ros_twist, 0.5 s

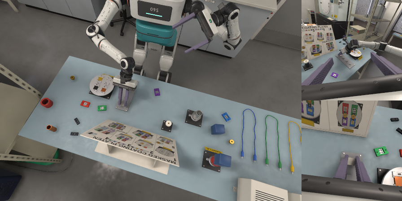R 661 -68 34, 57 -4 -82, -6 -100 0, 24. L 368 183 339, 53 -77 -35, -70 -64 33, 128. Base. Camera 982 147 910, -40 -5 -92, -23 97 4

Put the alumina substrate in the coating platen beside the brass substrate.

right_twist: {linear: {x: -0.028, y: -0.032, z: 0.065}, angular: {x: 0.00, y: 0.00, z: 0.00}}
right_gripper: {position: 0.001}
left_twist: {linear: {x: 0.000, y: 0.000, z: 0.000}, angular: {x: 0.00, y: 0.00, z: 0.00}}
left_gripper: {position: 0.128}
cmd_vel: {linear: {x: 0.000, y: 0.000}, angular: {z: 0.000}}
